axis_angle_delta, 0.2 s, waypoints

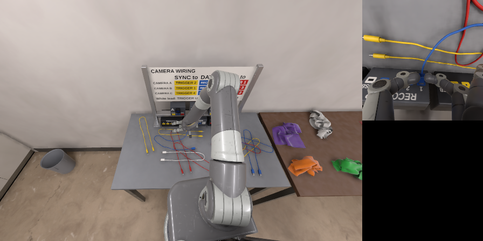R 666 -6 48, 44 -4 -90, 9 100 1, 8, tips 0 -18 159, 30 124 157, 0 13 160, -30 126 156. Base. Camera 15 145 989, 61 -9 -79, -14 -99 0

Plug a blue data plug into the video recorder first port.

position: 0.4 -0.1 0.0; rotation: -0.75 -0.65 0.11 0.1; gripper: 0.0; thumb: 0.0 2.0 -1.3; index: 0.0 0.0 0.0; middle: 0.0 -3.0 -2.2; ring: 0.0 0.0 0.0
base: 0.0 0.0 0.0
